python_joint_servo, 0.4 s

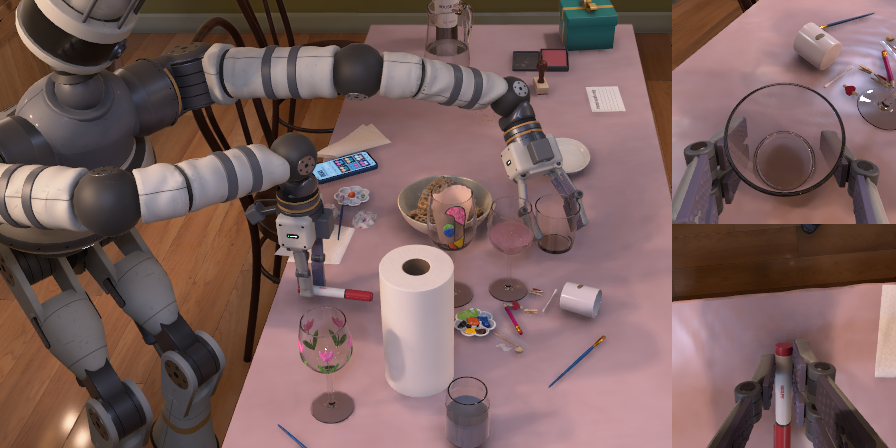R joints 129 -16 80 68 102 81 -128, 393 149 35, -1 1 -100, -50 87 1, 14. L joints 130 26 -51 46 102 -72 -105, 612 503 47, 67 -32 -67, -43 -90 0, 65. Torso joints 306. Camera 1256 -558 920, -61 55 -57, 70 71 -7
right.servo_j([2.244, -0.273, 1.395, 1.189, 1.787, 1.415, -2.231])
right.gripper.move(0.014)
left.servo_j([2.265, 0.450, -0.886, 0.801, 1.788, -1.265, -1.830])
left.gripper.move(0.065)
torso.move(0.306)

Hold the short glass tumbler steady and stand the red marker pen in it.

right.servo_j([2.281, -0.247, 1.540, 1.039, 1.964, 1.538, -2.215])
right.gripper.move(0.009)
left.servo_j([2.427, 0.373, -1.000, 0.945, 1.756, -1.353, -1.811])
left.gripper.move(0.052)
torso.move(0.305)
